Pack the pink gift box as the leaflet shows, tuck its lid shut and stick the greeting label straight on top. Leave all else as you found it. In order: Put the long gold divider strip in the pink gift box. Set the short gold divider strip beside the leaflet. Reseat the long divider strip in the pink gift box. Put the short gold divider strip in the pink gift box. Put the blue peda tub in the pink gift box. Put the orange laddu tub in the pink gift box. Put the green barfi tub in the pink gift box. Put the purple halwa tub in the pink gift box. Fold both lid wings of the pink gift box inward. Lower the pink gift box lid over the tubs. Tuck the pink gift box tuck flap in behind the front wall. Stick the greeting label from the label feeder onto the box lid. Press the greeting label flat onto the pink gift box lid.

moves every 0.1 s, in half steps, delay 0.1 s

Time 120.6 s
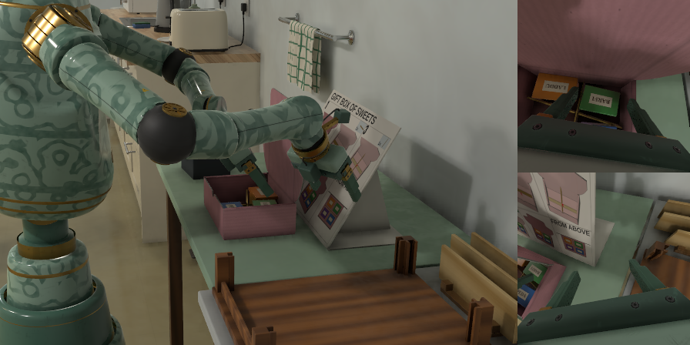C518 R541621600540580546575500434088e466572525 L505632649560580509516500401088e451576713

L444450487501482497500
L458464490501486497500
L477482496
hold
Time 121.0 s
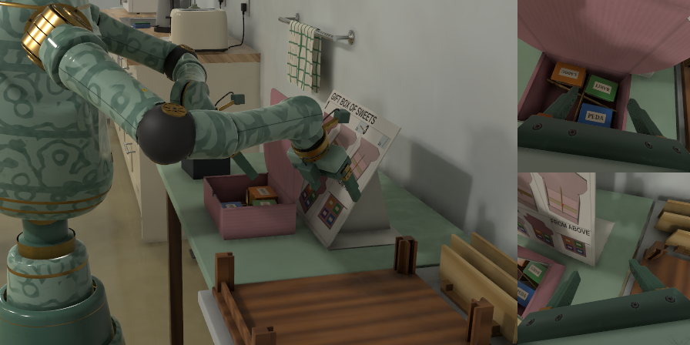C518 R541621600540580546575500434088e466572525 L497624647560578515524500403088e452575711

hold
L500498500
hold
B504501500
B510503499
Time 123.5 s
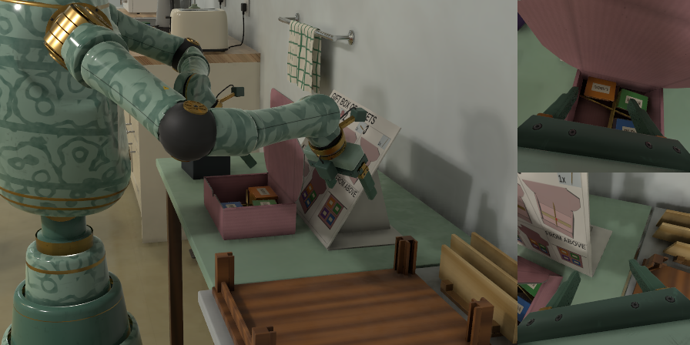C518 R549621604540580545575500433088e474572529 L495625678561578513521500402088e448572745

L482478603
L490474602502502499500
L500468601500502500500
L508466600500504500500
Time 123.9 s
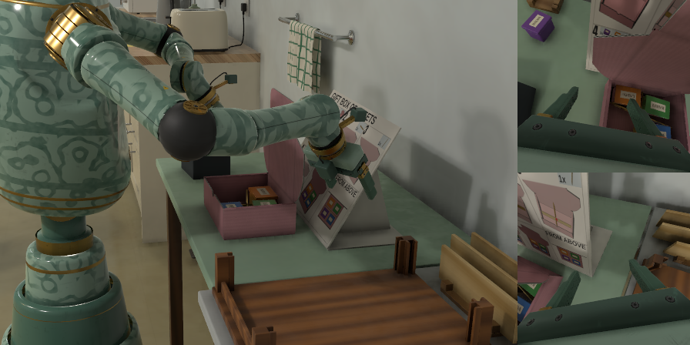C518 R549621604540580545575500433088e474572529 L492621697561578512519500402088e436566759

L517466601
L527468599500502500500
L540470592499502498500
L552472589499502498500
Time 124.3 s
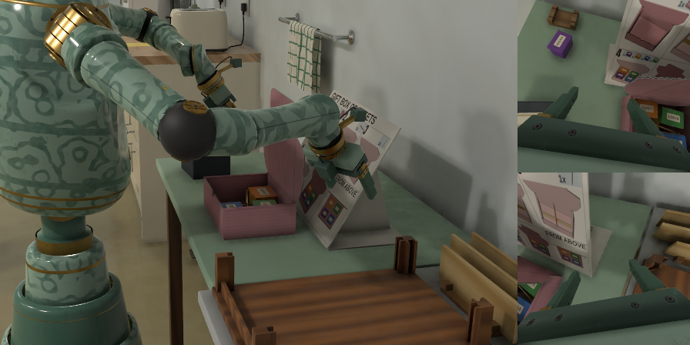C518 R549621604540580545575500433088e474572529 L497614720561578510517500401088e417555771

L560476584
L568480581500502500500
L574486575e519486495
L579490571e531488490
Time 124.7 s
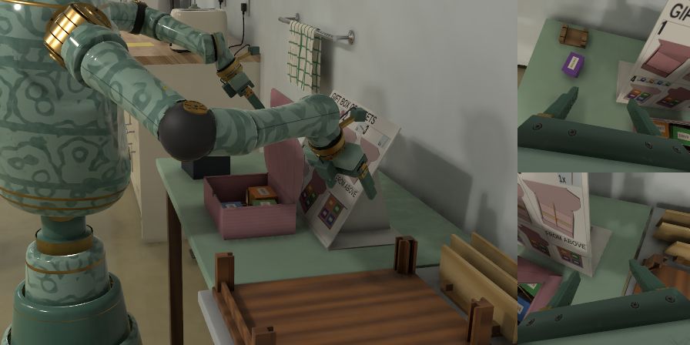C518 R549621604540580545575500433088e474572529 L510609738561579509515500401088e417552772

L583492565
L588494561500502500500
L588496550
L585496542502502499500
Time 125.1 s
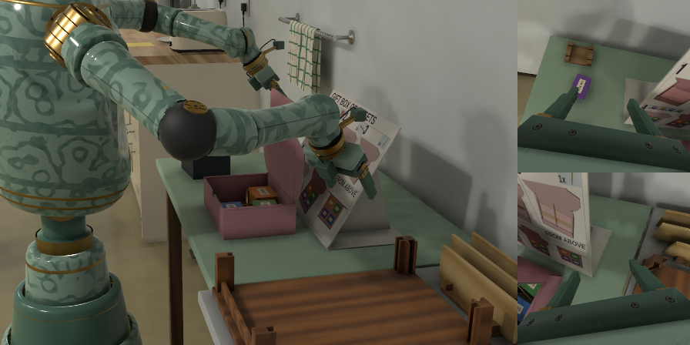C518 R549621604540580545574500433088e474572529 L528608751561579508514499401088e427551768

L566496528
L546498519
L524500508
hold
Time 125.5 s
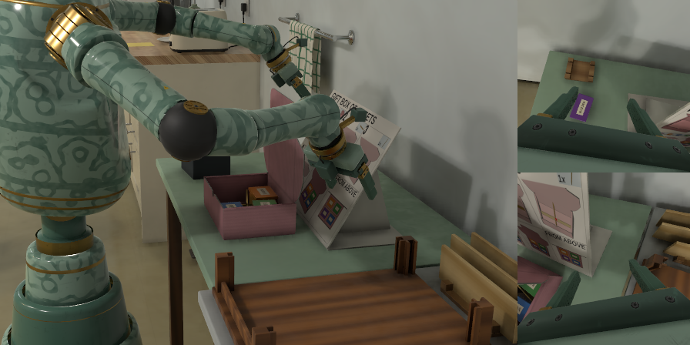C518 R549621604540580545574500433088e474572529 L540607757561579508513500401088e436552763

hold
hold
hold
hold
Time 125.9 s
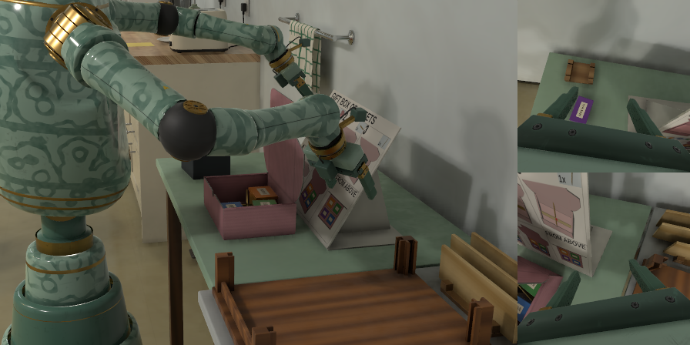C518 R549621604540580545575500433088e474572529 L541608756561579508513500401088e436552762

hold
L503496501500500496500
L508494503502498493500
L513490506500496489500
L520484507501494485500
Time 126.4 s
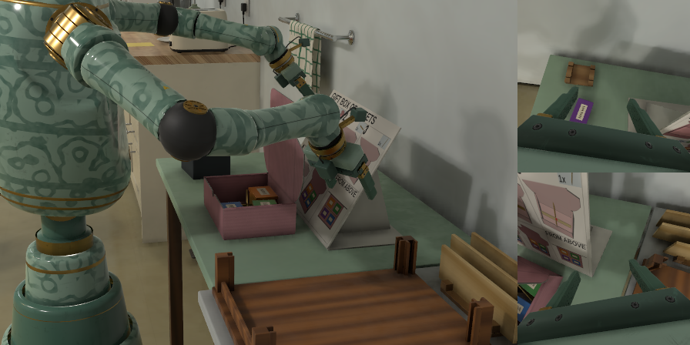C518 R549621604540580545575500433088e474572529 L542607757564576509515500401088e436553762

L526480511501492480500
L531476509500492477500e506500498
L535472508500494472500e499500498
L536466505499496468500e497504499
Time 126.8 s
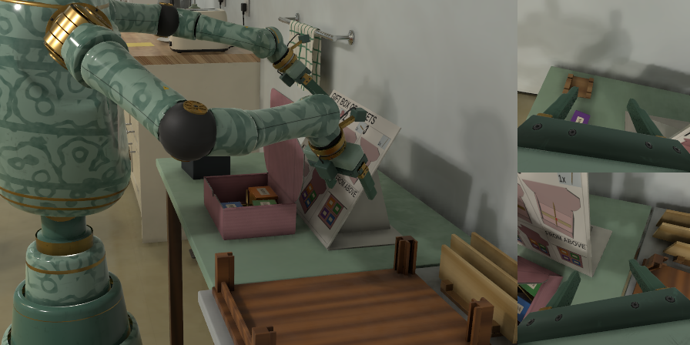C518 R549621604540580545575500433088e474572529 L549602759575565513520497402088e436553762

L534464504498498467500e500508500
L532462499497500465500e498510501
L529462493496504467500e496512500
L524464489496508467500e496512500
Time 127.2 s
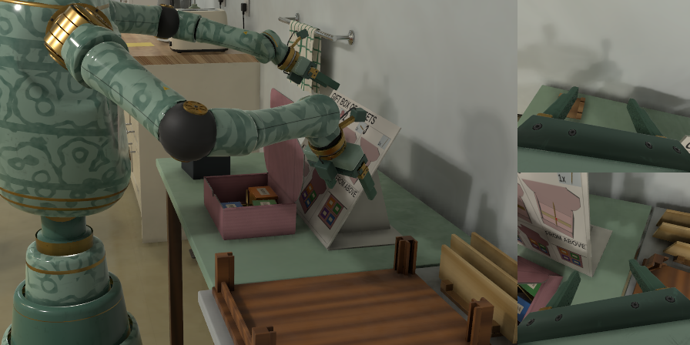C518 R549621604540580545574500433088e474572529 L556594759588546511518490402088e436555762

L518468485497512469500e496512501
L512474480496516474500e494514502
L506482476496518478500e490516502
L498488473496520484500e494514502
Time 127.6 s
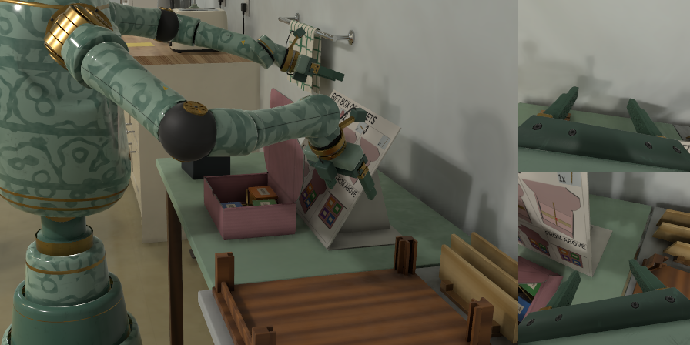C518 R549621604540580545575500433088e474572529 L559589755596529502507485401088e436556762

L493500471498522490500e494514502
L488510468498524494500e493514503
L483522468498524501500
L476536471499524509500
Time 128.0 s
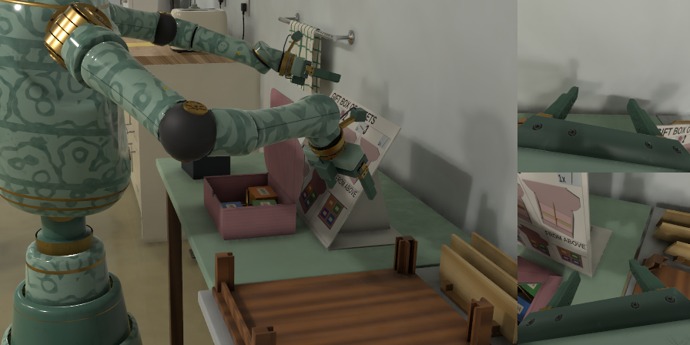C518 R549621604540580545575500433088e474572529 L557591748596524484488482402088e433560763

L471546475501522515500e490514502
L468554482503518518500e490516502
L464566490506514526500e490514502
L461570500507512529500e488512502
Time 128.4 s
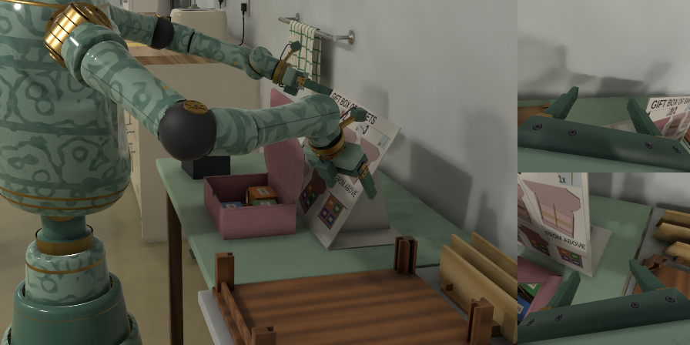C518 R549621604540580545575500433088e474572529 L552600744590534473478482404088e432562763

L461570509510506531500e493510503
L458570518510502531500e493508503
L459568527511498530500e493508503
L460564535513494529500e494508502
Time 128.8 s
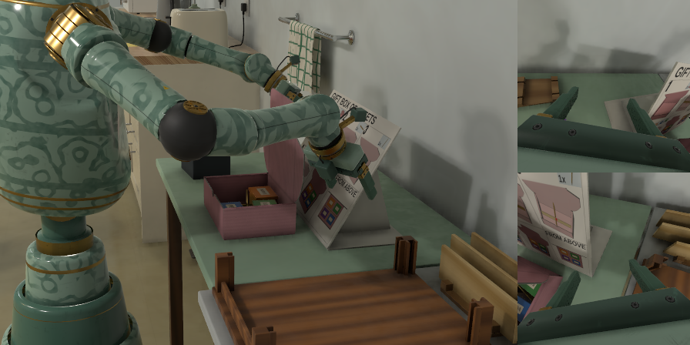C518 R549621604540580545575500433088e474572529 L543617748578556473479483404088e429565764

L462558540513490527500e496506501
L463550544514486525500e494502502
L465544543515486522500e494506500
L469538542514486520500e496508500
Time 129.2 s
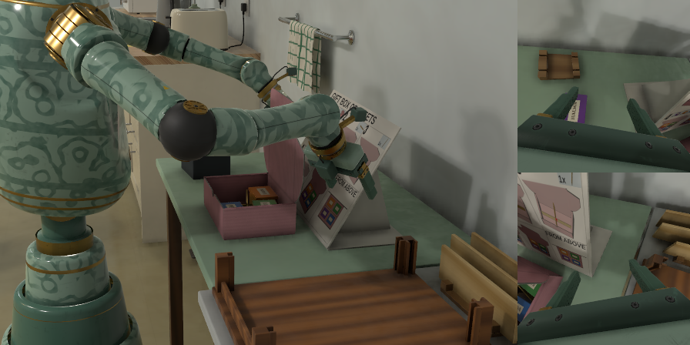C518 R549621604540580545575500433088e474572529 L535628756569571486490490401088e428566764

L475530542513486517500e497506499
L478522538511488513500e498504501
L482516531510490509500e496502501
L484512525507490508500e498502501
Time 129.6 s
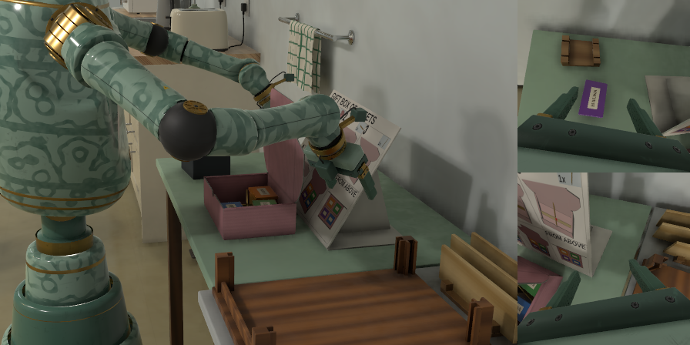C518 R549621604540580545575500433088e474572529 L531634764562578497500497400088e427567764

L489508517507492506500
L494504511
hold
hold
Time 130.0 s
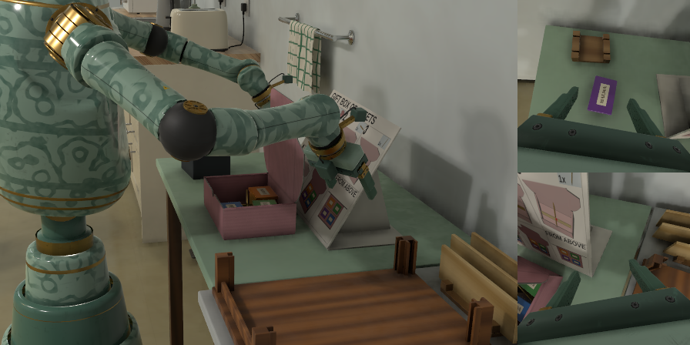C518 R549621604540580545575500433088e474572529 L529635767560580502503500400088e427567764

hold
hold
hold
L501498497
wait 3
L497498499500500500493
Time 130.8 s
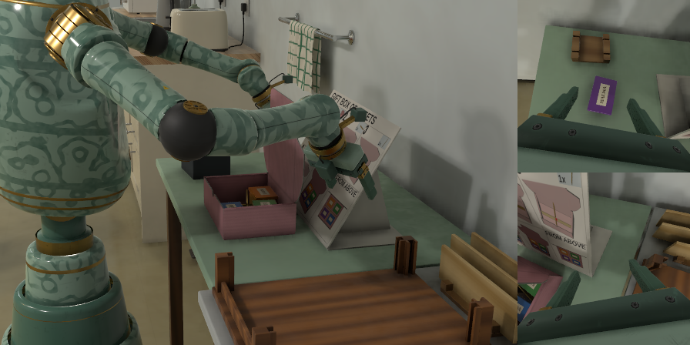C518 R549621604540580545575500433088e474572529 L530635766560580502503500400088e427567764

hold
L498500501
hold
hold
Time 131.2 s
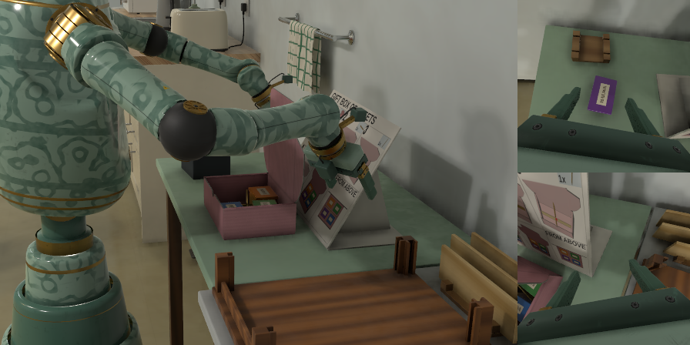C518 R549621604540580545575500433088e474572529 L529635766560580502503500400081e427567764

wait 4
L508518499
L518538497500502500500
L519544495
L516538498500502500500
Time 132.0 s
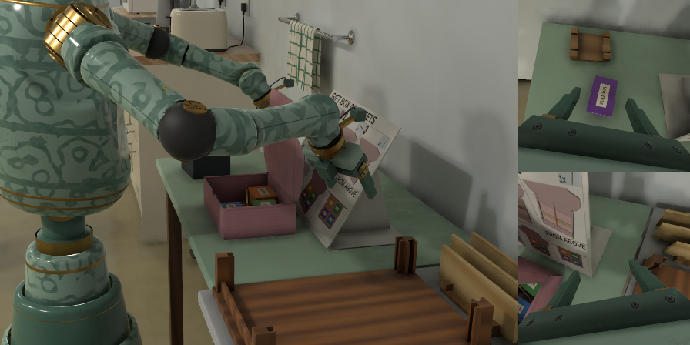C518 R549621604540580545574500433088e474572529 L532640766560580501502500400081e431571760

L513532499
L508528499
L504518500
hold
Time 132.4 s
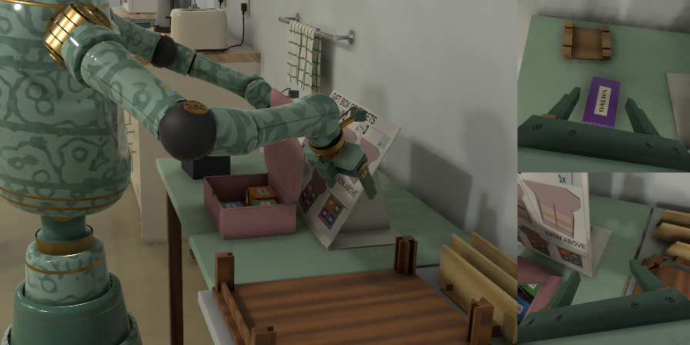C518 R549621604540580545575500433088e474572529 L534647766560580501502500400081e435575756

hold
L499498498500500500460
L500498500500500500460
L500498500500500500460
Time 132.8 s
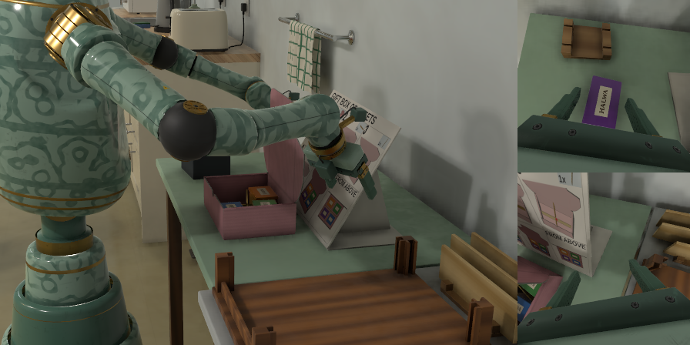C518 R549621604540580545575500433088e474572529 L534647766560580501502500400055e435575756

L498498501500500500490
L498498501500500500490
L500498500500500500490
hold
hold
